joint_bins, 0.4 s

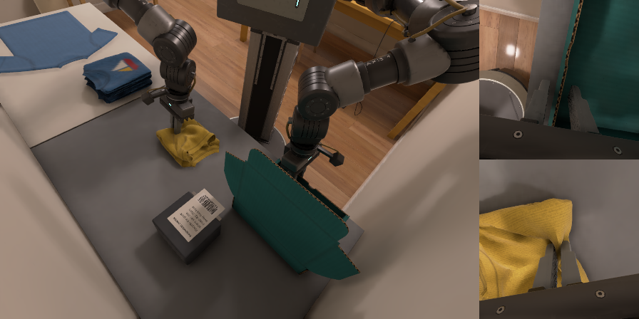R joints 95 16 -121 111 -65 -15 28, 480 -157 20, 16 -7 -98, -43 -90 -1, 7. L joints 100 24 -125 104 -66 -5 53, 513 250 43, 8 16 -98, 91 -43 0, 26. Torso joints 698. Base. Camera 916 169 625, -56 -13 -82, -36 93 10

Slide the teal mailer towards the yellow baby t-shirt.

128 128 128 128 128 128 128 18 128 128 128 129 128 128 128 44 128 128 128 128
